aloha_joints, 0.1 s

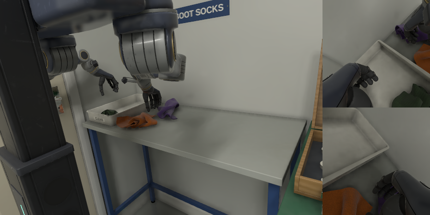R joints -33 76 -81 33 46 -60 55, 535 266 53, -3 -1 -100, 94 35 -3, 39, tips 15 20 125, 21 74 125, 4 74 125, -12 75 122, -27 77 109. L joints 94 73 -75 91 83 -69 -18, 441 480 153, 0 0 -100, -99 17 0, 69, tips 15 -5 125, 21 -89 125, 4 -89 125, -13 -89 122, -28 -90 109. Torso joints 605. Base. Camera -247 -522 384, 71 64 -29, 64 -76 -11
[1.644, 1.270, -1.315, 1.593, 1.455, -1.202, -0.311, 0.71, 0.015, -0.005, 0.125, 0.021, -0.089, 0.125, 0.004, -0.089, 0.125, -0.013, -0.089, 0.122, -0.028, -0.090, 0.109, -0.580, 1.320, -1.416, 0.571, 0.807, -1.040, 0.963, 0.41, 0.015, 0.020, 0.125, 0.021, 0.074, 0.125, 0.004, 0.074, 0.125, -0.012, 0.075, 0.122, -0.027, 0.077, 0.109, 0.605, 0.000, 0.000, 0.000]

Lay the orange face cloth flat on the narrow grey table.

[1.644, 1.270, -1.315, 1.593, 1.455, -1.202, -0.311, 0.71, 0.015, -0.005, 0.125, 0.021, -0.088, 0.125, 0.004, -0.089, 0.125, -0.013, -0.088, 0.121, -0.027, -0.091, 0.109, -0.606, 1.284, -1.416, 0.522, 0.787, -0.991, 0.971, 0.41, 0.015, 0.020, 0.125, 0.021, 0.074, 0.125, 0.004, 0.075, 0.125, -0.013, 0.075, 0.122, -0.027, 0.077, 0.109, 0.606, 0.000, 0.000, 0.000]
